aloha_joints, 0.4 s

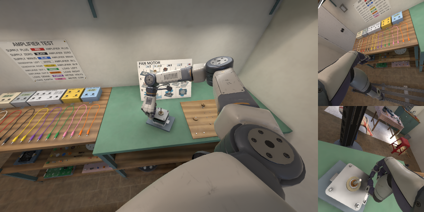R joints 89 52 -110 88 125 -76 -97, 470 -262 81, -3 -10 -99, -57 82 -6, 0, tips 18 35 106, 19 56 108, 6 44 65, -10 41 59, -21 41 53. L joints 92 96 -54 127 94 -89 31, 380 400 386, 0 0 -100, -100 0 0, 96, tips 15 12 123, 21 -106 124, 4 -106 125, -13 -107 122, -28 -104 102. Torso joints 701. Base. Camera 114 -47 613, 55 -40 -73, -59 -81 0
[1.609, 1.684, -0.938, 2.210, 1.640, -1.555, 0.548, 1.00, 0.015, 0.012, 0.123, 0.021, -0.106, 0.124, 0.004, -0.106, 0.125, -0.013, -0.107, 0.122, -0.028, -0.104, 0.102, 1.555, 0.906, -1.913, 1.535, 2.178, -1.330, -1.700, 0.00, 0.018, 0.035, 0.106, 0.019, 0.056, 0.108, 0.006, 0.044, 0.065, -0.010, 0.041, 0.059, -0.021, 0.041, 0.053, 0.701, 0.000, 0.000, 0.000]

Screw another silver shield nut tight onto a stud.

[1.612, 1.678, -0.933, 2.203, 1.642, -1.564, 0.546, 1.00, 0.015, 0.012, 0.123, 0.021, -0.106, 0.124, 0.004, -0.106, 0.125, -0.013, -0.107, 0.122, -0.028, -0.104, 0.102, 1.588, 1.024, -1.944, 1.664, 2.145, -1.084, -1.367, 0.00, 0.019, 0.044, 0.102, 0.021, 0.048, 0.103, 0.006, 0.045, 0.063, -0.010, 0.042, 0.057, -0.021, 0.042, 0.051, 0.699, 0.000, 0.000, 0.000]
